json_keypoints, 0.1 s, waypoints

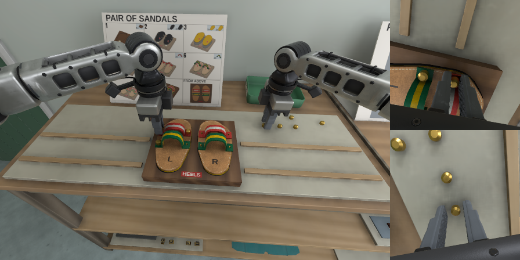R 548 -202 31, 0 0 -100, -100 2 0, 24. L 470 123 69, 0 0 -100, 100 0 0, 13. Base. Head 3 46. Camera 120 4 425, 69 4 -72, 5 -100 0
{"right": {"points": [548.4, -201.7, 151.4, 570.2, -202.2, 31.4, 526.0, -201.5, 31.5]}, "left": {"points": [469.9, 123.2, 188.8, 486.4, 122.9, 68.8, 453.5, 122.9, 68.8]}, "base": [0.0, 0.0, 0.000], "head": [0.053, 0.802]}

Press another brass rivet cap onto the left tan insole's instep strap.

{"right": {"points": [548.2, -201.2, 147.0, 570.0, -201.6, 26.9, 525.9, -200.9, 27.0]}, "left": {"points": [470.2, 123.0, 179.1, 480.3, 122.7, 59.1, 460.1, 122.8, 59.1]}, "base": [-0.2, -0.1, 0.000], "head": [0.051, 0.801]}
